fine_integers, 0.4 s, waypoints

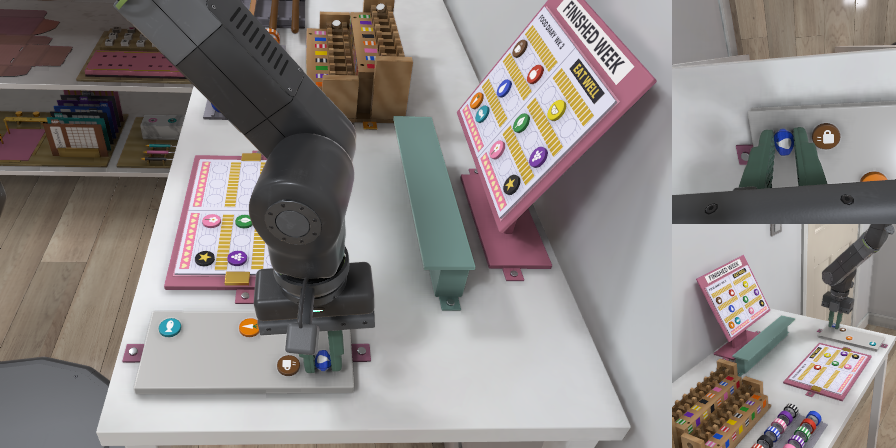R 565 -243 27, 11 -1 -99, -98 14 -11, 17. Camera 483 -629 564, 17 73 -66, 98 -18 5
56464,-24315,2736,-20087,23208,-1232,1717

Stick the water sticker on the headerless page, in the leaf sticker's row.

56340,-23162,3913,-20084,23210,-1220,2217
